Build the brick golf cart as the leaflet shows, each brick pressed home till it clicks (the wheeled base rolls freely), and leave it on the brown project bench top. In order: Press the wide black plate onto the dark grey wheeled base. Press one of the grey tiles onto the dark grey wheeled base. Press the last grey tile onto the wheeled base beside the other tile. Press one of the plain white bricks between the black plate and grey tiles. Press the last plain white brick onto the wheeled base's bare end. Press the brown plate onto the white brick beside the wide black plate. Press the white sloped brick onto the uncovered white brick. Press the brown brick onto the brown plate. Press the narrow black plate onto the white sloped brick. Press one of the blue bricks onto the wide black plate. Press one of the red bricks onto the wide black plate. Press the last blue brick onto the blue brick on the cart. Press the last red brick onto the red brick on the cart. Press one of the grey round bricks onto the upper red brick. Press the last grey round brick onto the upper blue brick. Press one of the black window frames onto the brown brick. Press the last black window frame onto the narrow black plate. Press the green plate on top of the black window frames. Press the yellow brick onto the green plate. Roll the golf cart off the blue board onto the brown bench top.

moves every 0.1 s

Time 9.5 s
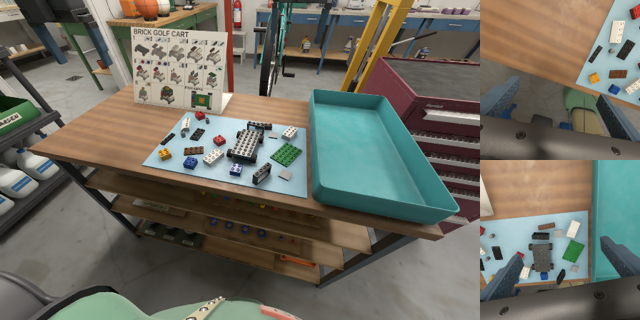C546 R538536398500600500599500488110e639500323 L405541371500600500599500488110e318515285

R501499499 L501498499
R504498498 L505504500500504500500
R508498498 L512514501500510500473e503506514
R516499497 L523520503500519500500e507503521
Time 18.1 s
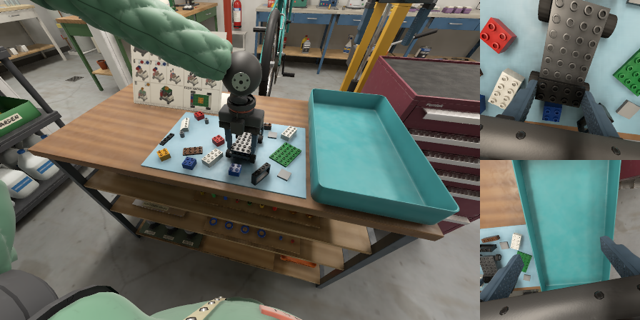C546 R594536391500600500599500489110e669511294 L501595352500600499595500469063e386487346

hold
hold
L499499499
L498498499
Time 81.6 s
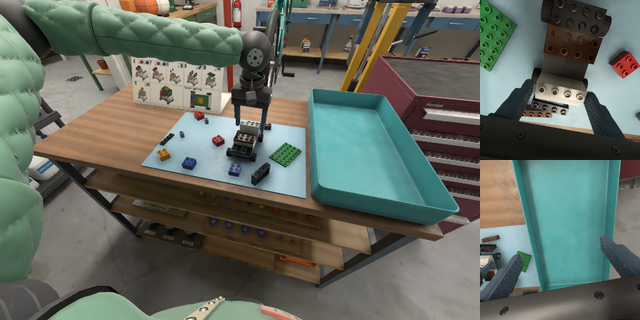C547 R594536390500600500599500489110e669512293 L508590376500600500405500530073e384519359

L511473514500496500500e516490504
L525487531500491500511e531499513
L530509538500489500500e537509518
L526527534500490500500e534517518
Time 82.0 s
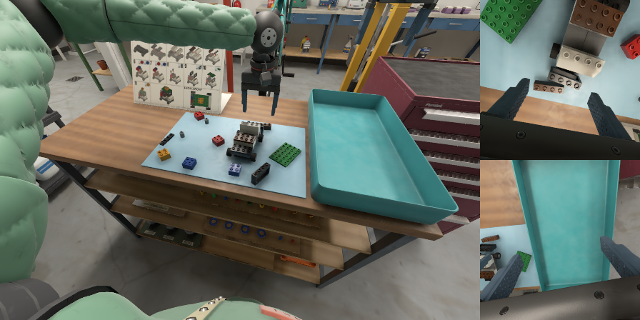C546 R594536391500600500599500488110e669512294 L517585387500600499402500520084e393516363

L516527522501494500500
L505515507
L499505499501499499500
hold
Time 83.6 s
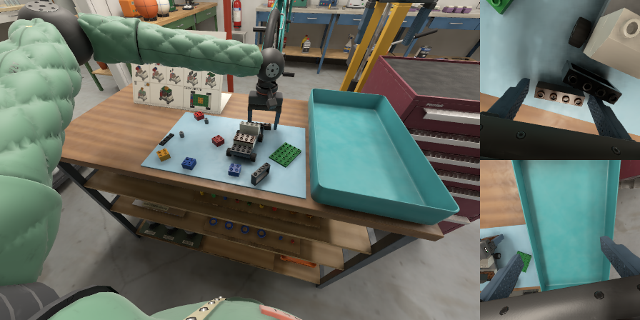C547 R594536390500600500599500488110e669511293 L521604392500600500401500514084e399525367

L499499499500500500460
L499499499500500500460
L499498499500500500490
L499498499500500500490
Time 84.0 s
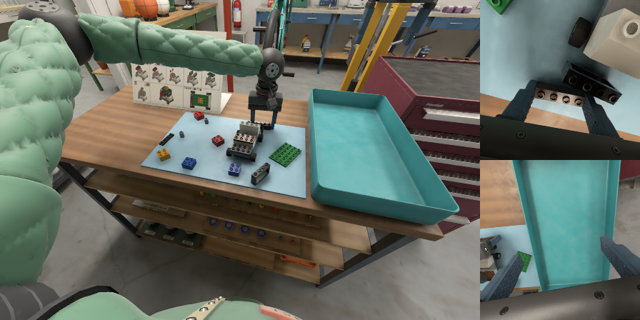C547 R594536390500600500599500488110e669511293 L521604392500600500401500514063e399525367

L499489499500500500490
L499478499
L500468499e503489498
L499464499e503485497
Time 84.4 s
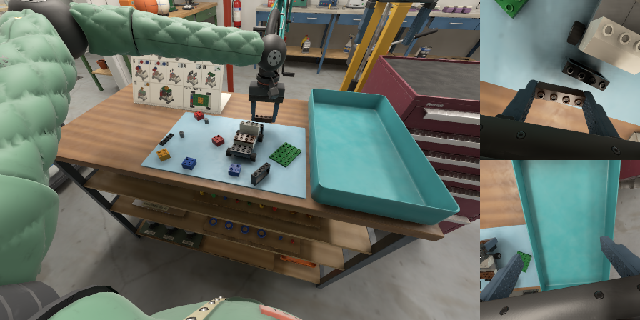C547 R594535390500600500599500489110e669511293 L521594392500600500401500514063e399521366

L496461493e498485495
L491461485500502500500e492486493
L484472473500504500500e485491492
L478483463500506500500e479495491
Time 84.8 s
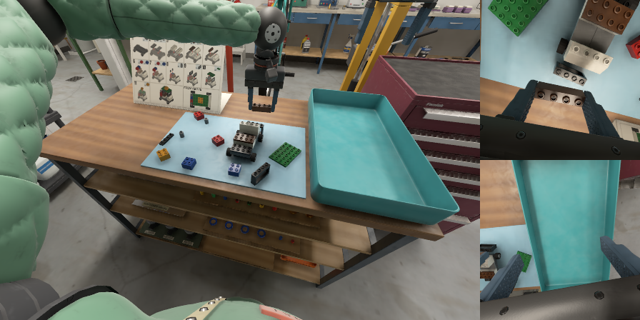C547 R593536390500600500599500489110e668511293 L516581384500600500402500518063e394514362

L475494457500506500500e477501491
L475497457499506500500e476501490
L477501459499506500500
L478504460499506500500
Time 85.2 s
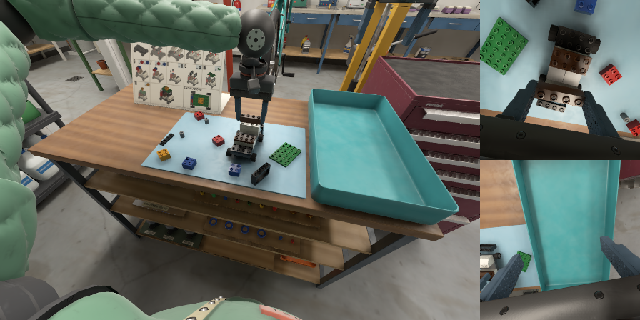C546 R594536391500600500599500489110e669511294 L507581367500600500404500527063e383513357

L483510469499505500500
L488516479500503500500e492510499
L494515489500502500500
L497509496
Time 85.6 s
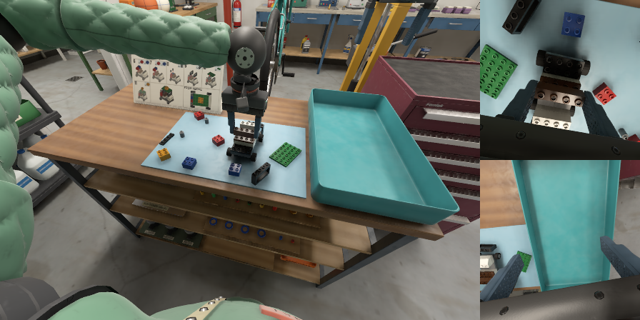C546 R594535391500600500599500488110e669512294 L503587359500600500405500532063e378515355

hold
L499501499
L499499499
hold
hold
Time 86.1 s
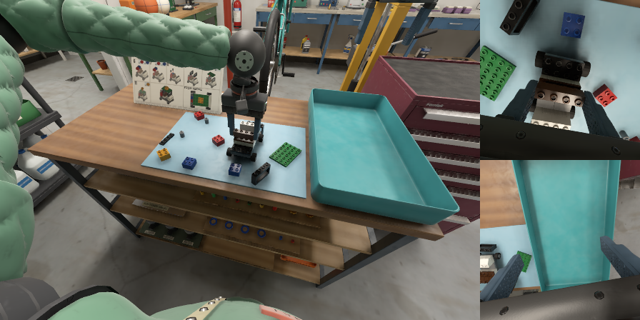C546 R594535391500600500599500489110e669511294 L502588359500600500405500532063e377516356

L499499499500499500500
L499501499
L499503499500499500500
L499505499
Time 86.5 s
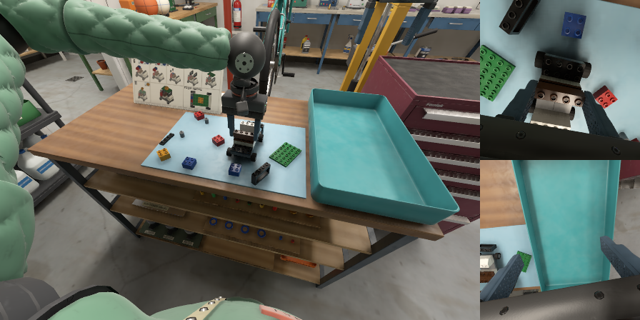C546 R594535391500600500599500489110e669511294 L503589359500600500405500530063e378517356

L499506499
L499508499
L499505499
L499500499
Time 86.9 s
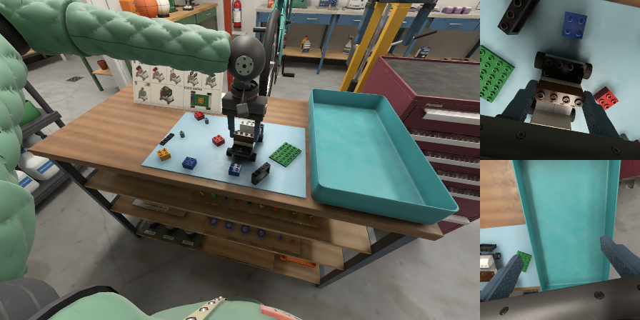C546 R594535391500600500599500489110e669512294 L503590359500600500405500530063e378518356

hold
L499499499
hold
hold
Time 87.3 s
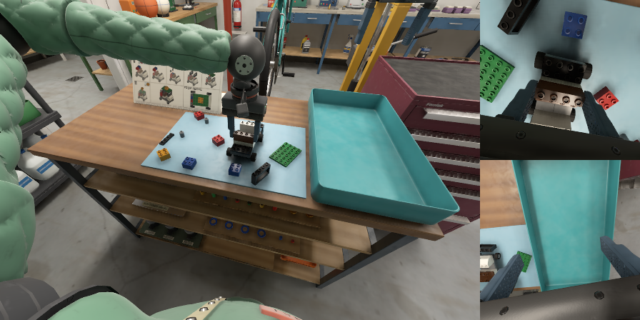C546 R594535391500600500599500489110e669511294 L503590359500600500405500530063e378518356

hold
hold
L499499499500500500510
hold
hold
